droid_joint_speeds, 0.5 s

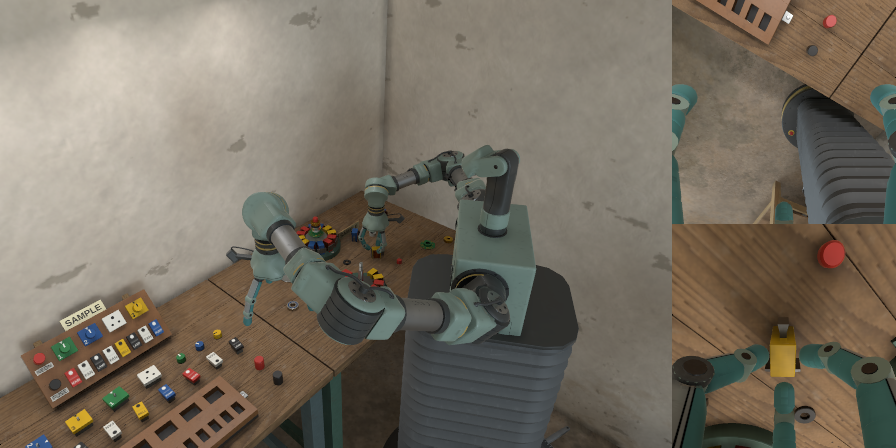R joints 58 79 -71 114 -130 97 111, 374 -440 50, 0 0 -100, 27 96 0, 31, tips 0 -23 147, 20 11 147, -21 12 146. L joints 127 42 -105 88 -107 126 -58, 490 261 381, 0 0 -100, 50 -86 0, 142, tips 0 82 147, 71 -41 147, -71 -41 147. Torso joints 377. Base. Camera 145 1078 1159, 20 -81 -55, -97 -23 -2

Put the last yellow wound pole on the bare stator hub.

[-0.01, 0.00, 0.00, -0.01, 0.00, 0.00, 0.01, 0.84, 0.000, -0.005, 0.000, 0.002, 0.002, -0.001, 0.008, -0.004, 0.000, 0.00, 0.00, 0.00, 0.00, 0.00, 0.00, 0.00, 0.00, 0.000, 0.000, 0.000, 0.000, 0.000, 0.000, 0.000, 0.000, 0.000, 0.000, 0.000, 0.000, 0.000]
